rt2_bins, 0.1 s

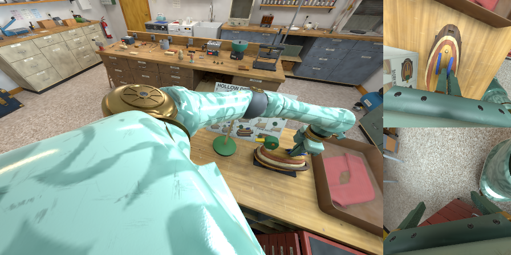R 16 -340 734, -37 -26 -89, 9 94 -31, 110. L 594 186 981, -1 0 -100, -64 -76 0, 5. Base. Head 69 48. Camera 62 73 1482, 24 62 -75, 93 -36 0

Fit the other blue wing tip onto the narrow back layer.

0 128 128 128 128 128 128 0 128 128 126 128 128 128 255 128 128 128 128 128
